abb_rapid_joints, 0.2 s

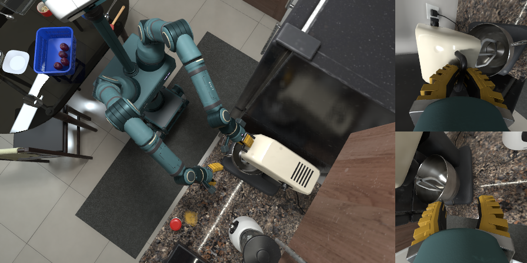R joints -12 37 -31 88 57 38 125, 703 -225 246, 56 41 -72, 14 -90 -41, 55. L joints -36 45 -13 74 -55 35 153, 730 -44 349, 76 4 -65, -65 -4 -76, 6. Torso joints 195. Camera 625 -263 1351, -9 14 -99, 83 55 0
T_ROB_R: MoveAbsJ [-12.2,36.9,-31.4,87.6,56.8,38.0,124.7], vmax, fine, tool0;
T_ROB_R: g_MoveTo 55.4;
T_ROB_L: MoveAbsJ [-36.3,45.2,-13.2,74.4,-55.2,35.3,153.3], vmax, fine, tool0;
T_ROB_L: g_MoveTo 6.5;
Set_torso [195.4];

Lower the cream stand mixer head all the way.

T_ROB_R: MoveAbsJ [-12.2,37.0,-31.4,87.5,56.8,38.0,124.8], vmax, fine, tool0;
T_ROB_R: g_MoveTo 53.7;
T_ROB_L: MoveAbsJ [-37.4,45.9,-15.0,79.4,-56.2,32.6,157.1], vmax, fine, tool0;
T_ROB_L: g_MoveTo 2.1;
